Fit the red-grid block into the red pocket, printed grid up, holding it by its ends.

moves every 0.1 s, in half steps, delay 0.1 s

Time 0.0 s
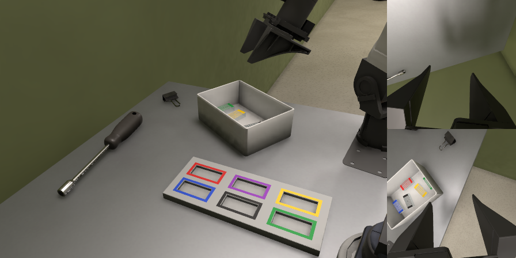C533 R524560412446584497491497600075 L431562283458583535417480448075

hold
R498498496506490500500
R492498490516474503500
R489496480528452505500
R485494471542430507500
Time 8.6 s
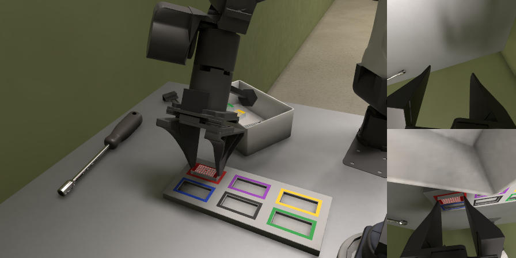C533 R495580337470583453589507455045 L431562283458583535417480448075

R504504502500500500505
R502500500
R502498500500500500507
R500494500500500500516
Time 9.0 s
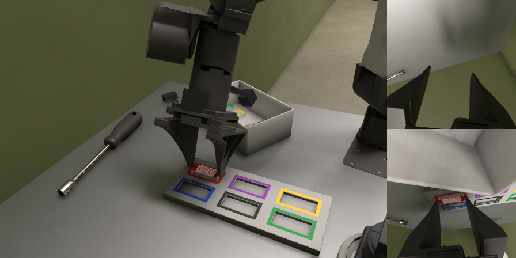C533 R495580337470583453589507456050 L431562283458583535417480448075

R500482500
R502470498502502504509
R502456498506508510500
R506448500507512518500
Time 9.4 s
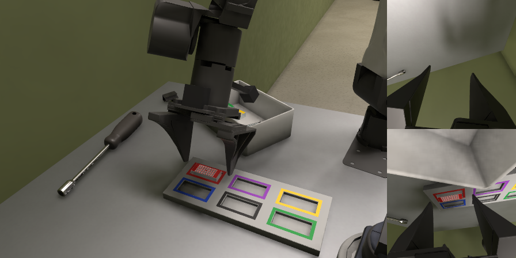C533 R496578337470583454589507455075 L431562283458583535417480448075

R514440504511516524500
R526436509513520524500
R534436509515520527500
R536438511513520526500
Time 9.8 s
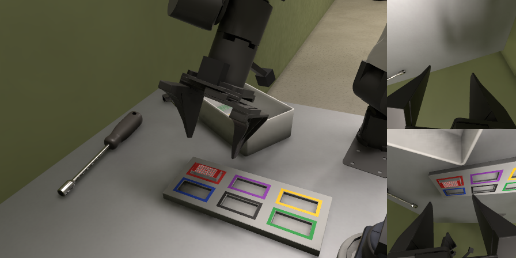C533 R498567338455581463582522448075 L431562283458583535417480448075

R534450509511516522500
R526464507507512516500
R516480505
hold
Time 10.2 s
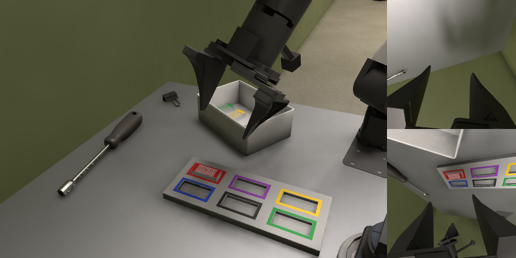C533 R503559339442577473574535443075 L431562283458583535417480448075

hold
hold
hold
hold
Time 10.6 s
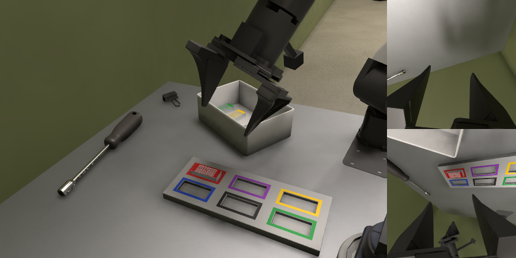C533 R503558339441577473573536442075 L431562283458583535417480448075

hold
hold
hold
hold
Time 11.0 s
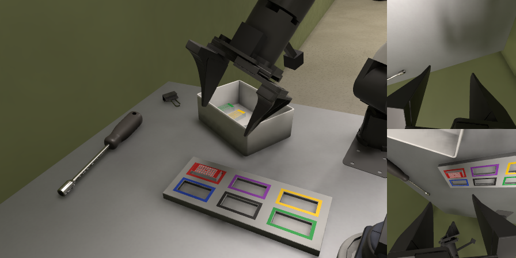C533 R503558339441577473573536442075 L431562283458583535417480448075

done
